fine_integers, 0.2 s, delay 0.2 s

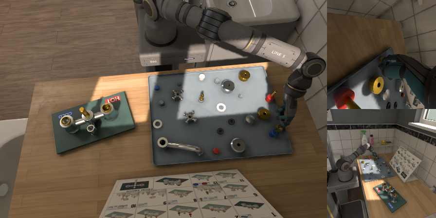R 472 392 872, -14 -37 -92, 97 13 -20, 0, tips 28 66 80, 24 92 101, 5 33 54. Base. Camera 747 -16 1600, -42 0 -91, 7 100 -3
47200,39159,87221,18953,22556,-5742,0,2787,6587,7957,2364,9202,10112,492,3326,5384,0,0,0

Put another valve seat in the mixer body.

47177,39436,87152,18954,22555,-5732,0,2812,6565,7948,2461,9294,10119,495,3328,5374,10,1,-1
